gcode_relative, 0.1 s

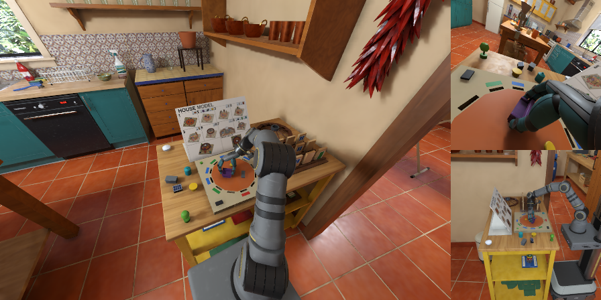R 450 -96 52, -28 20 -94, 53 85 3, 42, tips 14 13 106, 18 68 106, 3 68 106. Base. Camera 16 122 614, 68 -33 -65, -43 -90 0

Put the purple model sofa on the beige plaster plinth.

G91 G1 X-0.1 Y0.1 Z-3.7 A0.0 B0.0 C0.0 S27.3
